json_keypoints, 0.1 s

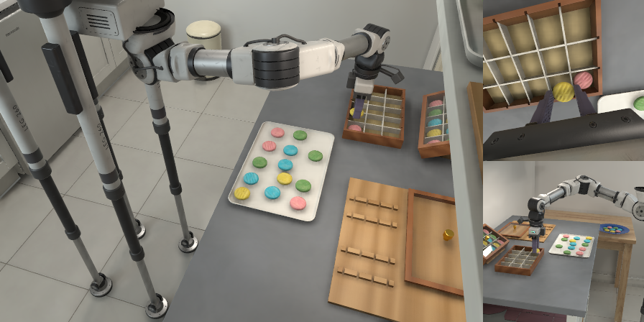R 761 217 56, 0 0 -100, 5 -100 0, 40. Base. Camera 738 -783 758, -24 68 -69, 95 31 -2
{"arm": {"points": [760.8, 216.8, 176.3, 759.1, 246.7, 56.3, 762.1, 187.0, 56.3]}, "base": [0.0, 0.0, 0.000]}

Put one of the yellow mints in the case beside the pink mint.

{"arm": {"points": [764.4, 222.7, 164.4, 764.7, 252.2, 44.6, 764.9, 194.2, 44.3]}, "base": [0.1, 0.0, 0.000]}
